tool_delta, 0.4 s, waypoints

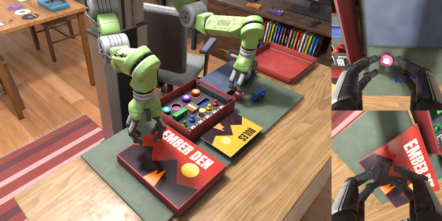R -59 619 636, 0 100 0, 97 -1 25, 29, tips 18 -23 147, 18 23 147, -18 22 147, -18 -22 146. L 311 672 981, 0 100 0, 72 0 70, 38, tips 18 27 147, 18 -27 147, -18 -27 147, -18 28 146. Base. Camera 1546, 0 63 78, 100 0 0

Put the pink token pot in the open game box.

R500500500500500500501t500500500i500501500m500500500r500500500 L501500523500500500475t500485496i500520495m500520495r500481495 B500500500
